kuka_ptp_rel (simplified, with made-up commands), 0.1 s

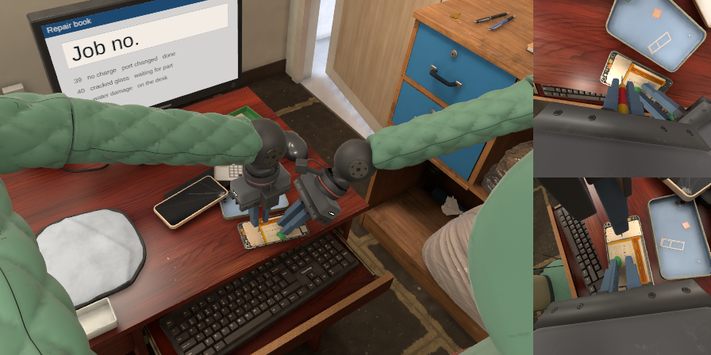R joints 80 64 -112 121 90 -26 -30, 608 -194 21, 15 66 -74, 97 -22 0, 13. L joints 94 12 -115 105 87 -65 -88, 629 -140 56, 0 0 -100, -1 -100 0, 13. Torso joints 658. Base. Camera 95 211 824, 58 -40 -71, -53 -85 4

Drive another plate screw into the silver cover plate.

R: GRIP(13.4)
L: PTP_REL {A1 0.09, A2 -0.05, A3 -0.06, A4 0.04, A5 -0.07, A6 0.02, A7 -11.57}
L: GRIP(0.0)
